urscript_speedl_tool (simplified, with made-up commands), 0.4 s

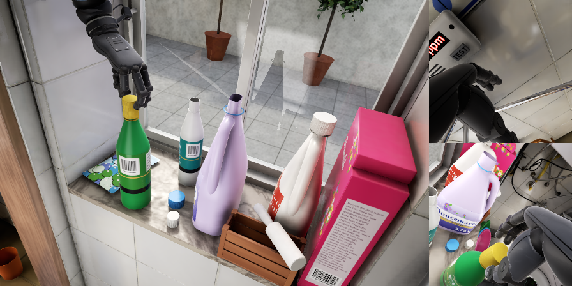R -157 301 597, 0 100 0, 77 0 -64, 49, tips 16 14 123, 27 79 125, 6 80 125, -13 40 66. L -753 153 879, 0 100 0, -40 0 -92, 96, tips 17 13 122, 29 -106 123, 6 -107 125, -18 -107 121. Camera 630, 6 56 82, 99 -11 0

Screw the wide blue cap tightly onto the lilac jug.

right: speedl(in_tool([-0.001, -0.001, -0.056, 0.00, 0.00, 0.00]), a=5)
right: rq_move(125)
right: set_thumb([0.000, 0.000, 0.000])
right: set_index([0.000, 0.000, 0.000])
right: set_middle([0.000, 0.000, 0.000])
right: set_ring([0.000, 0.000, 0.000])
left: speedl(in_tool([-0.001, 0.001, 0.000, 0.00, 0.00, 0.00]), a=5)
left: rq_move(0)
left: set_thumb([0.000, 0.000, 0.000])
left: set_index([0.000, 0.000, 0.000])
left: set_middle([0.000, 0.000, 0.000])
left: set_ring([0.000, 0.000, 0.000])
